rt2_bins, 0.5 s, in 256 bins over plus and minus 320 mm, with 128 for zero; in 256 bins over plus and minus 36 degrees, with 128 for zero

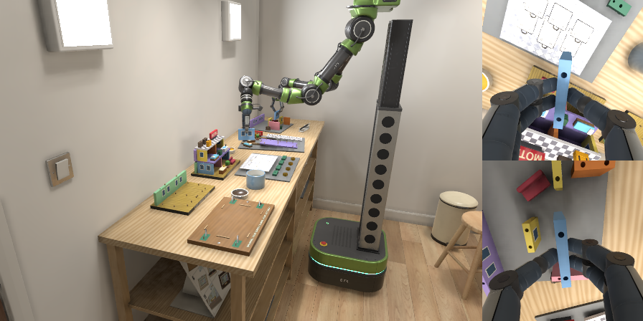R 624 -454 967, 0 0 -100, -99 12 0, 6, tips 0 -11 144, 12 12 146, -12 12 146. L 589 419 1056, 0 0 -100, -38 93 0, 6, tips 0 11 144, 12 -12 146, -12 -12 146. Base. Camera 62 2057 1537, 30 -89 -35, -95 -32 0

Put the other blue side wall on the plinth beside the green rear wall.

0 132 135 150 129 128 193 255 128 128 128 128 128 128 128 128 128 124 153 131 127 128 144 255 128 128 128 128 128 128 128 128 128 128 128 128
